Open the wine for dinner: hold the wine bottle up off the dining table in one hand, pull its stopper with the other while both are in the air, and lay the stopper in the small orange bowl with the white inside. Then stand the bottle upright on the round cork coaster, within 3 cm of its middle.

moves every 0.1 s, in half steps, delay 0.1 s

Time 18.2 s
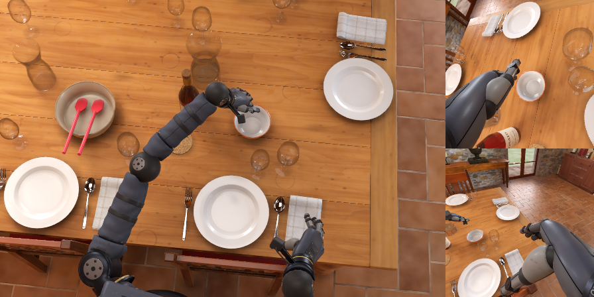C569 R548870333467584543579499562096t515488623i521606624m504606625r487607622l472604602e552893247 L513947449484597484425477438000t556397574i522383618m505387622r484365607l462382590e444918394

R500458500e500458500 L500458500e500460500
R500458500e500458500 L500458500e498458501
R500458500e500458500 L500458500e500456500
R500458500e500458500 L500456500e500458500
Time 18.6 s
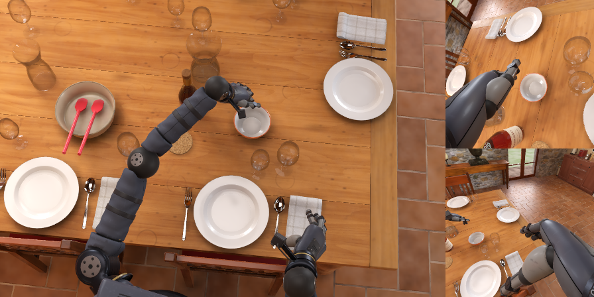C569 R548861333467584543579499562096t515488623i521606624m504606625r487607622l472604602e552883247 L513937449484597483425477438000t556397574i522383618m505387622r484365607l462382590e444909394

R499458498e500458500 L500458500e498458501
R499458498e500458500 L500458500e498458501
R500456500e500458500 L500456500e500458500
R500458500e500456500 L499458498e498458501
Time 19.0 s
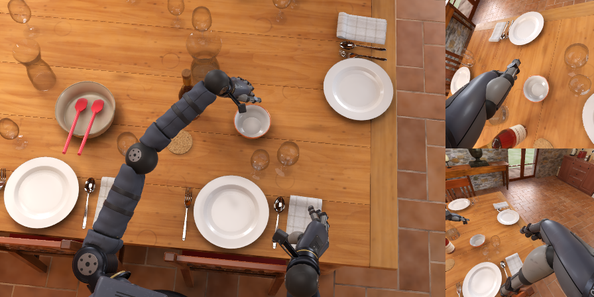C569 R548851333467584543579499562096t515488623i521606624m504606625r487607622l472604602e552874247 L513928449484597484425477438000t556397574i522383618m505387622r484365607l462382590e444899394

R500462500e501460498 L499462498e496460501
R500470500e505466496 L500468500e495466504
R498478501e505474496 L500478500e495474504
R500486500e501486498 L500488500e496486501
